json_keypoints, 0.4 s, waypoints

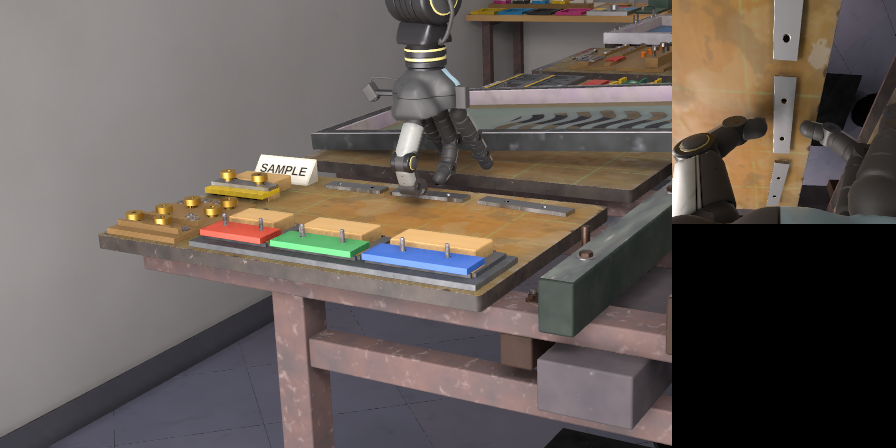R 780 230 15, 0 0 -100, 73 68 0, 40, tips 0 -33 158, 30 125 157, 0 30 160, -30 124 157. Base. Camera 295 -1281 431, 21 94 -28, 97 -24 -6
{"arm": {"points": [779.9, 229.5, 134.8, 758.1, 209.7, 14.7, 801.6, 250.4, 14.9], "thumb": [0.0, -32.9, 157.9], "index": [30.3, 124.8, 156.8], "middle": [0.0, 30.0, 160.4], "ring": [-30.3, 124.3, 157.4]}, "base": [0.0, 0.0, 0.000]}

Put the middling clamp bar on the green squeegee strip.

{"arm": {"points": [780.1, 229.7, 121.3, 760.3, 211.8, 1.2, 799.8, 248.8, 1.4], "thumb": [0.0, -29.9, 157.2], "index": [30.3, 123.3, 157.9], "middle": [0.0, 25.6, 159.2], "ring": [-30.3, 123.4, 157.7]}, "base": [0.1, 0.0, 0.000]}
